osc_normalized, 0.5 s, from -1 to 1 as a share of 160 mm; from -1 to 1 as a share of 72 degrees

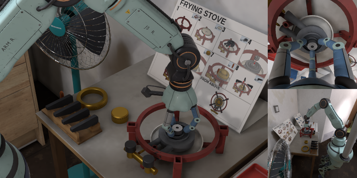R 492 -138 89, 0 0 -100, 90 43 0, 37, tips 0 -27 147, 23 13 146, -22 13 146. Base. Camera 4 -892 909, 34 72 -61, 90 -43 -1

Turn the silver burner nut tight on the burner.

[0.000, 0.000, 0.000, 0.002, 0.000, 0.825, 0.48, 0.000, 0.000, 0.000, 0.000, 0.000, 0.000, 0.000, 0.000, 0.000, 0.000, 0.000, 0.000]
